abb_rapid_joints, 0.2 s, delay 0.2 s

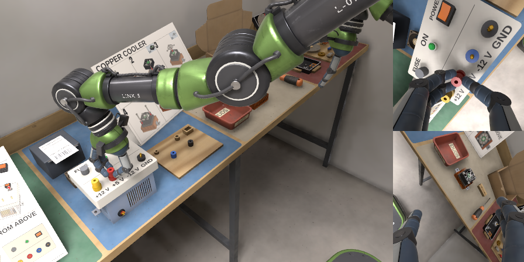R joints -14 -3 117 20 -113 31, 491 -79 217, 57 14 -81, 80 -30 51, 126, tips 0 -75 146, 12 74 147, -12 74 147. L joints 41 42 42 -3 -110 -7, 533 613 144, 20 12 -97, -81 -55 -23, 7, tips 0 13 144, 12 -12 146, -12 -10 146. Torso joints 826. Base. Camera -64 722 703, 66 -41 -63, -57 -82 -7
T_ROB_R: MoveAbsJ [-14.4,-2.7,116.5,19.9,-112.5,31.3], vmax, fine, tool0;
T_ROB_R: g_MoveTo 126.1;
T_ROB_R: Set_thumb [0.0,-74.9,145.6];
T_ROB_R: Set_index [11.5,73.7,146.7];
T_ROB_R: Set_middle [-11.5,73.7,146.7];
T_ROB_L: MoveAbsJ [40.9,41.6,42.4,-2.8,-110.4,-7.5], vmax, fine, tool0;
T_ROB_L: g_MoveTo 7.3;
T_ROB_L: Set_thumb [0.0,13.5,144.3];
T_ROB_L: Set_index [11.5,-12.0,146.1];
T_ROB_L: Set_middle [-11.5,-9.8,145.8];
Set_torso [825.6];
Set_base [0.0,0.0,0.0];

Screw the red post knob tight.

T_ROB_R: MoveAbsJ [-14.2,-2.8,116.6,20.0,-112.5,31.2], vmax, fine, tool0;
T_ROB_R: Set_index [11.5,73.6,146.8];
T_ROB_R: Set_middle [-11.5,73.6,146.8];
T_ROB_L: MoveAbsJ [39.5,39.1,47.2,-24.9,-96.9,-67.4], vmax, fine, tool0;
T_ROB_L: g_MoveTo 0.0;
T_ROB_L: Set_thumb [0.0,2.1,139.5];
T_ROB_L: Set_index [11.5,-3.1,142.8];
T_ROB_L: Set_middle [-11.5,-4.4,143.7];
Set_base [0.0,-0.1,0.0];
